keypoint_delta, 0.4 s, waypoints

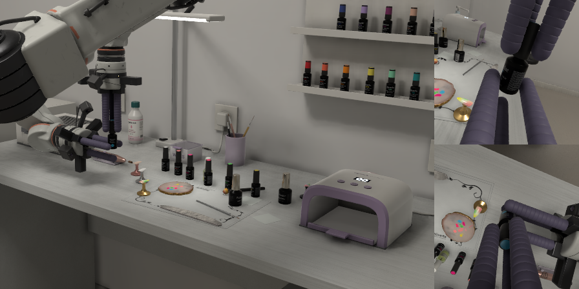R -239 330 1384, 1 100 -4, -85 -2 -53, 15. L -240 386 1384, 81 0 -58, -50 -50 -71, 27. Camera 501, 1 26 97, 100 -3 0

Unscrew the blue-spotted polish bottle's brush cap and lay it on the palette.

R496499498483500504534500502 L500501501513513518486485480
